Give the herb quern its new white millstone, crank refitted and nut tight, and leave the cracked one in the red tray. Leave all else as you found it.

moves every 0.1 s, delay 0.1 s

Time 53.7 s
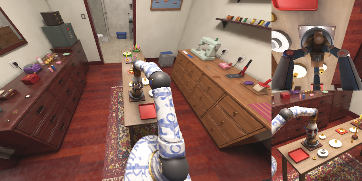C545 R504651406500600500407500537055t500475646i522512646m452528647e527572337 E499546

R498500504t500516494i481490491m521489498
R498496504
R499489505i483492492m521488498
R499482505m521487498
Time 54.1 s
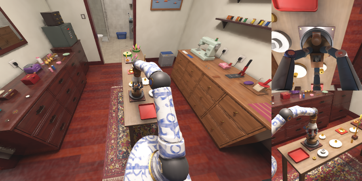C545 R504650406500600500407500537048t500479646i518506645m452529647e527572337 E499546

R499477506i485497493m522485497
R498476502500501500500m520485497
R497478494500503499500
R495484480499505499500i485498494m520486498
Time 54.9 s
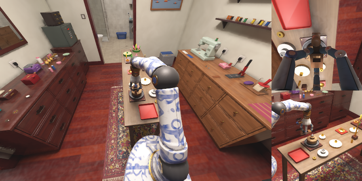C545 R499640385500600500414500551048t500481645i517508645m450528647e527555320 E499546

R490527453499510500500
R491532456499510500500t500510495i485498493
R491536459499510500500
R493541464499510500500
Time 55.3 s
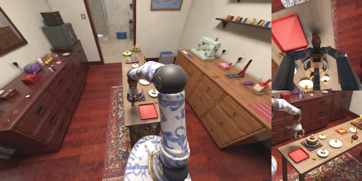C545 R495653365500600501423500563048t500481645i516509645m449528647e525549311 E499546

R494545472499510500500
R496543482499508500500
R497537492499505500500
R499526498
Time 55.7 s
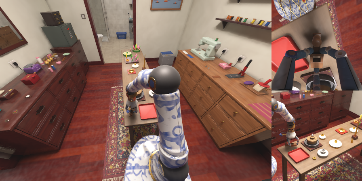C545 R494671356500600500431500572048t500481645i516509645m449528647e521552315 E499546

R499517501500501500500t499509496i485498494m523488497
R499509502
hold
hold
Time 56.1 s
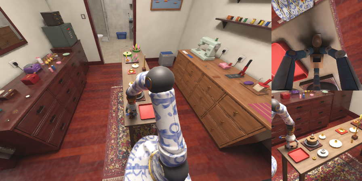C545 R494676356500600500432500573048t500481645i516509645m449529647e520554317 E499546

hold
R500501501t499508496i485499494
Rt500493500i504502499m495503500
Rt500495498m493504500
R499501502t500495498m492505499
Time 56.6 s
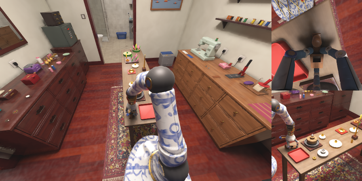C545 R494676356500600500432500573051t500479644i517509644m448530647e520554317 E499546

Rt500493499i504503499m493504499
Rt500488502i506504501m498501500
Rt500490503i508505502m501500501
Rt500493503i509505503m503499501
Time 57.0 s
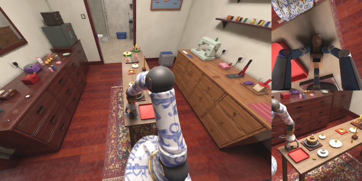C545 R494676356500600500432500573070t500467645i524514645m441533646e520554317 E499546

Ri507504502
hold
hold
R500493502t500499500i502501500m504498500
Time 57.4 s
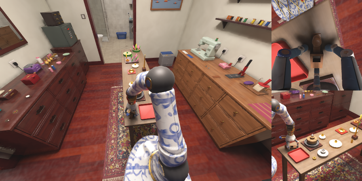C545 R494676356500600500432500573075t500464646i530517646m443533647e520554317 E499546

R500484503500499500500i502501500m509495500
R500479505500494500500m510494500
R500478509499487500500m510494500
R502475519499477500500m510494500
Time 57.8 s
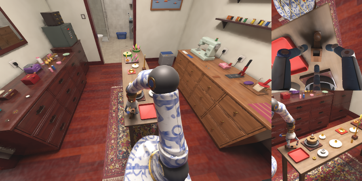C545 R494667358500600500425500566069t500463646i532518646m453527647e523551314 E499546

R504471530500468500500m510494500
R506469540500461501500m510494500
R507469548500456501500i499500500m503498500
R508469554500454500500t500505499i494497499m504498499
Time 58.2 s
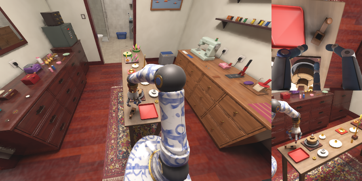C545 R497653373500600500401500515062t500463646i532518646m463521647e529553318 E499546

R508472556500453500500t500499500i500501500m502499500
R508476557501454501500t500499500i501501500m505497500
R509481558501455501500
R508489554501460501500
